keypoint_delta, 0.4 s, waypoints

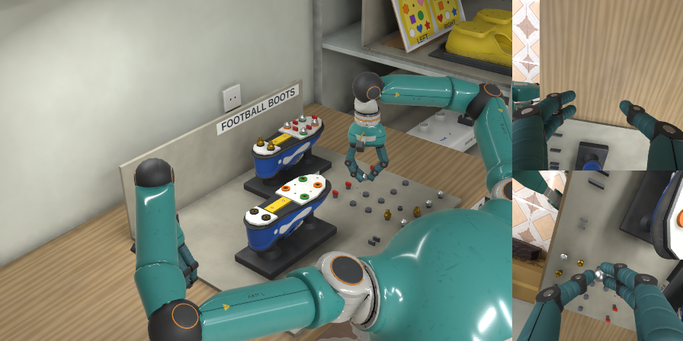R 225 919 1537, 1 100 1, -95 1 30, 8, tips 0 -12 145, 12 12 146, -12 15 146. L -219 900 1138, 1 100 1, -82 0 58, 62, tips 0 40 145, 12 -39 146, -12 -39 147. Base. Camera 1076, -3 50 86, 100 5 0

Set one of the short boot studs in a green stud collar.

R381450439492501507506501493t500509496i500493498m500492497 L500500500496500503504500498t500500500i500500500m500500500 B500500500
